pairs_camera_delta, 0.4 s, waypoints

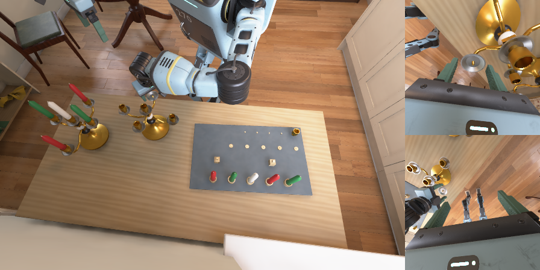R -381 -370 659, 3 42 91, -72 -62 31, 110. L -224 -180 825, -13 23 96, -80 55 -24, 65. Base. Camera 837, -3 -42 -91

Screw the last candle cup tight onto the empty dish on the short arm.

R: position x=+0 y=+0 z=+0 | L: position x=+14 y=-15 z=-46 rotation rx=-0.8 ry=+1.7 rz=+1.8 | base forward=+0 left=+0 turn_left=+0.0
